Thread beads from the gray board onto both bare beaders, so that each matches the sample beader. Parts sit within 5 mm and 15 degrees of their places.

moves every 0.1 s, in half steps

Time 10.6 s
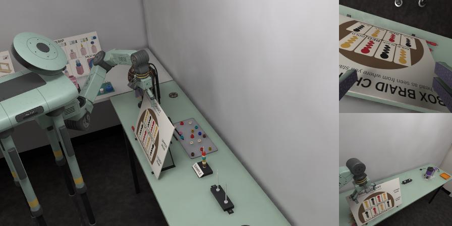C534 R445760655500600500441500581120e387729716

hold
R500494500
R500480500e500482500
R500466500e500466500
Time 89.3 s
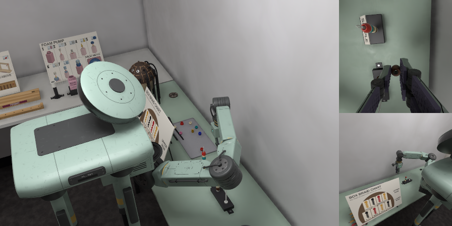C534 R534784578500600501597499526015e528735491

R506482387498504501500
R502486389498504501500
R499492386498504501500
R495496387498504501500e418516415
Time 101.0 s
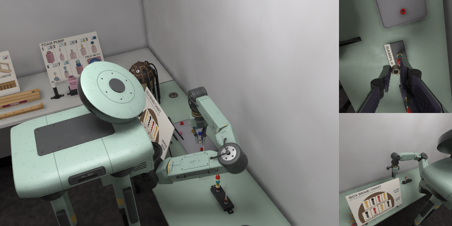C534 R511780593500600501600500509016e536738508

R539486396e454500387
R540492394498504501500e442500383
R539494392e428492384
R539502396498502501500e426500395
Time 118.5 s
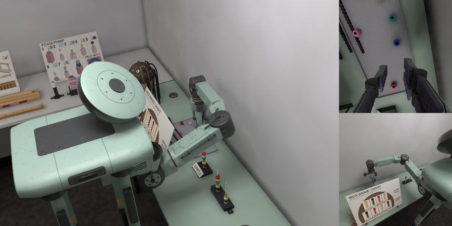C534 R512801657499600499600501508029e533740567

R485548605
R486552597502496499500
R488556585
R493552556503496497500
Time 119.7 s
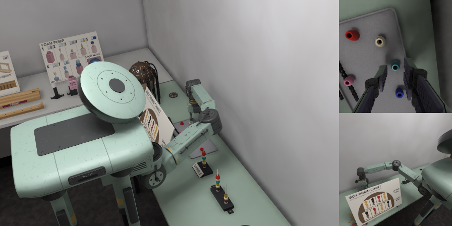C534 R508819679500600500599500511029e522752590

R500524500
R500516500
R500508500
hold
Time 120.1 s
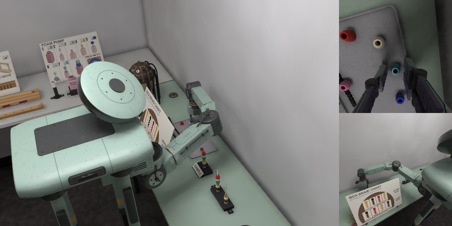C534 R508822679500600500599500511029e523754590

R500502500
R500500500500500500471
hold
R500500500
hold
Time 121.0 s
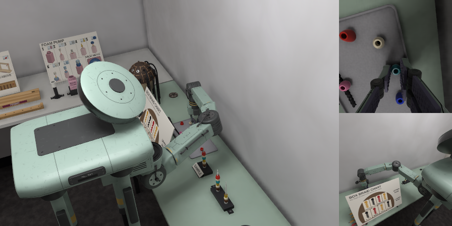C534 R508822679500600500599500511016e523754590

R500498500
R500480500
R502460493
R508446465
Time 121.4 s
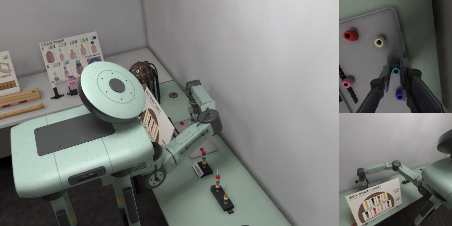C534 R509818678501600500599500511016e523752589

R516444432
R525454410
R526464401499500503500
R525470395
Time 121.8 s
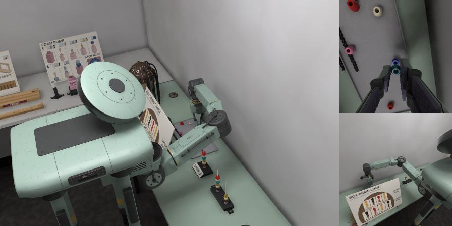C534 R513808662501600501599499511016e531744573

R527472392
R527472392
R525472395
R525472395
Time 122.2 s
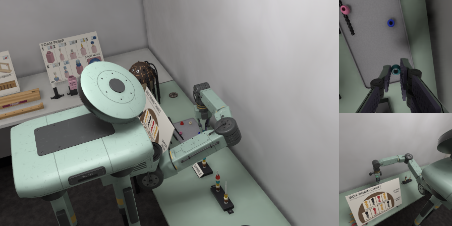C534 R518802640500600501599499511016e538739551

R526472395
R526472395e505492396
R527472392
R527472392
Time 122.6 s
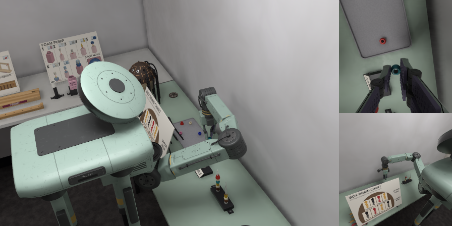C534 R524796618500600501599499511016e539737528

R526472397
R527472394
R527472392
R525474393
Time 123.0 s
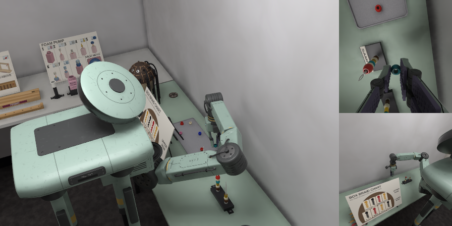C534 R529790596500600501599500511016e535736506

R522474392
R518476393
R518478391
R515482388
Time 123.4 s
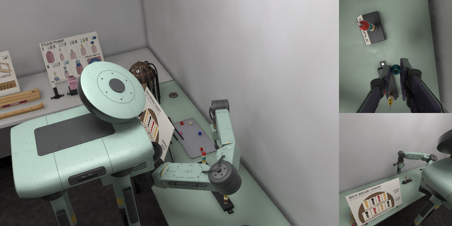C534 R533785574500600501599500511016e525738484

R509486390
R504488390e416498411
R500490389e410496416
R496492395e414506429
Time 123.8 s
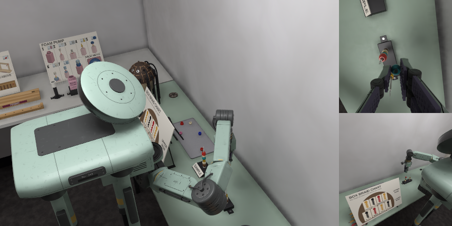C534 R534782551500600500599500511016e509740466

R495496406e412496440
R495498427e425490457
R495498453
R498500477
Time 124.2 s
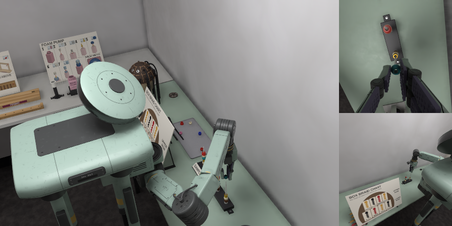C534 R533782535500600500599500511016e494740456

hold
hold
hold
R501510502
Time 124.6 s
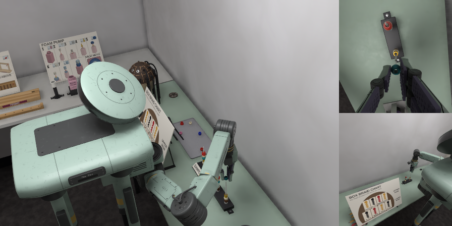C534 R533782534500600500599500511016e493741456

R499520504
R499528503
R500534500
R500546500
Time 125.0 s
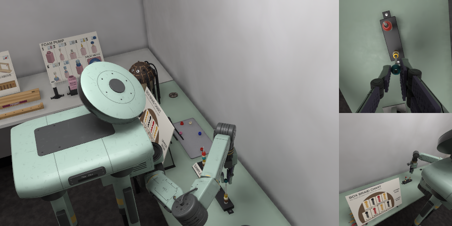C534 R533787535500600500599500511016e494743455

R500556500
R500564500
R500564500
R500552500
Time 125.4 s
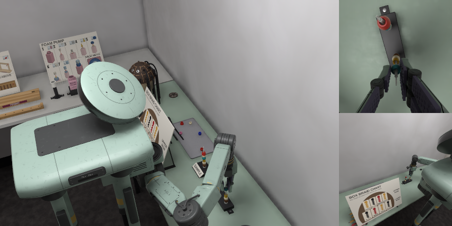C534 R533800535500600500599500511016e495749454

R500536500
R500518500
hold
hold
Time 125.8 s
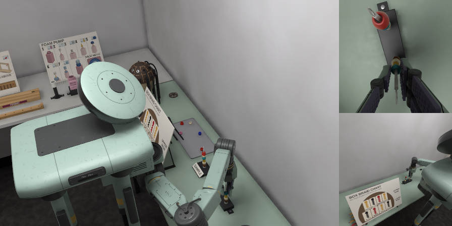C534 R533805535500600500599500511016e495752453

hold
R500500500500500500513
hold
hold
hold
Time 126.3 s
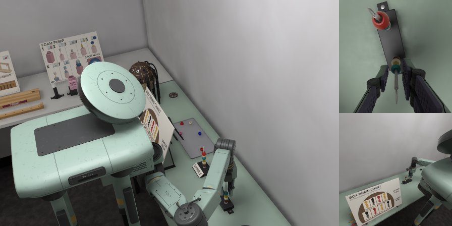C534 R533805535500600500599500511029e495752453

hold
hold
R500488500
R500468500
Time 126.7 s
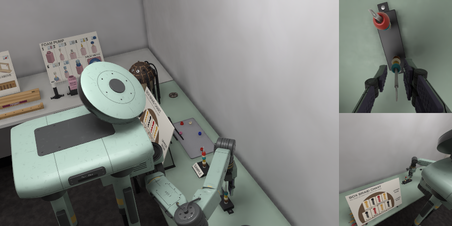C534 R533803535500600500599500511029e495751453

R500440500
R500412500
R497404516
R492416543500498500500
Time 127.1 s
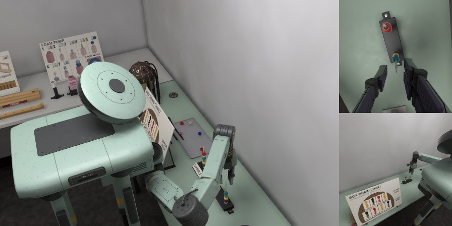C534 R533786537500600500599500511029e495743455

R486442573
R479472595501496502500
R477492611
R476500615503496501500e581472581
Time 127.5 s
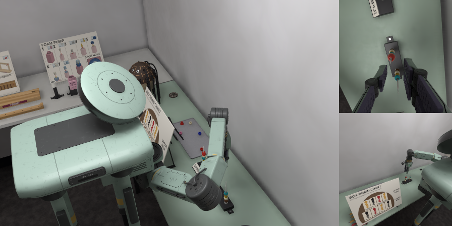C534 R528780557500600500599500513029e506733467

R476500615e585488588
R477500611502496499500e579492595
R477502613502496499500e578504603
R476502615503496501500e570504609
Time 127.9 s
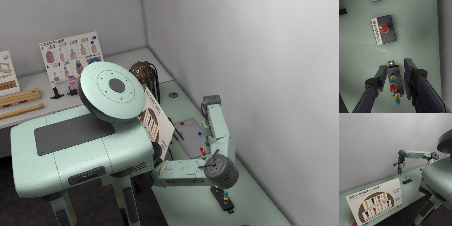C534 R523780580500600500599500516029e524731487

R476504615e565512613
R475506613502498499500e556514618
R477510611504496499500e541510613
R477516613
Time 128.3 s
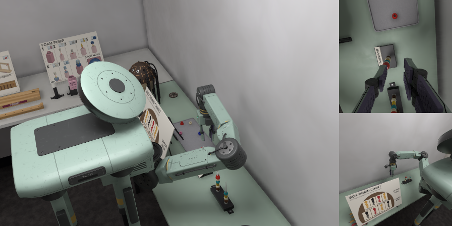C534 R518782604499600501598500518029e535732512

R477520613504496501500
R478522610e520530614
R478526610502496499500e517538615
R478532608502496499500e504526609
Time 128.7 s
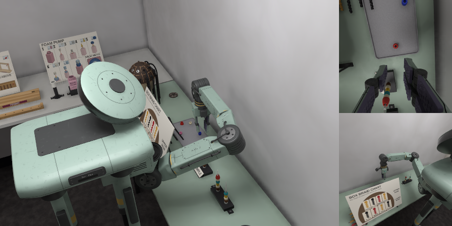C534 R514787627499600502598501521029e539736537

R479536606e495518602
R479538606504498499500
R480542608504496499500
R480542608
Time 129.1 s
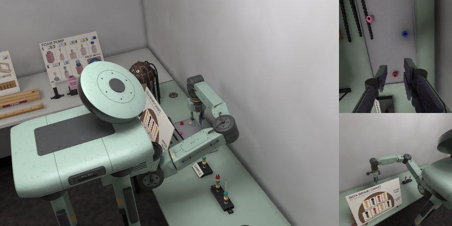C534 R509795649499600503597500523029e536740559

R479542606503496501500
R481542605
R479544606504496499500
R481542605504496499500
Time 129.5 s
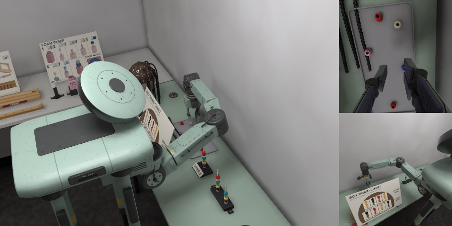C534 R504803671498600503597501525029e528746579

R483544598504496499500
R485550588
R489550568504498499500
R494546541504496499500
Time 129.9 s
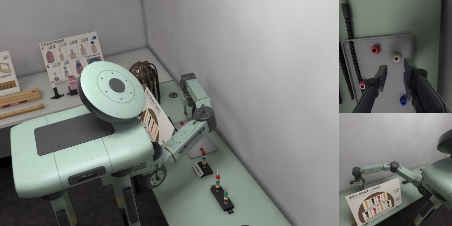C534 R501813688498600504596501527029e517753595

R500532517
R504516505
R503504501
hold
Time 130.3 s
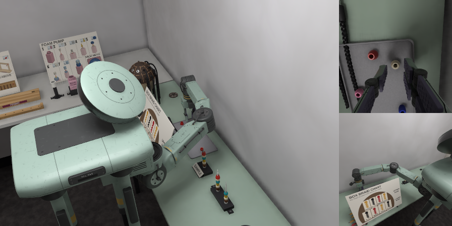C534 R501816689499600505596500528029e516755597

hold
R500512500
R499524503
R499530503
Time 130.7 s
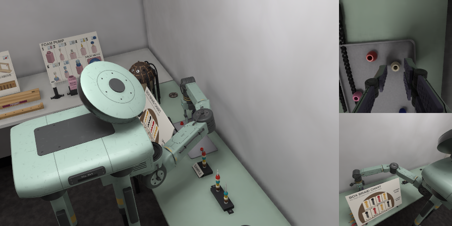C534 R500819689499600505596500528029e516756597

R498526501
R500520500
R500512500
hold
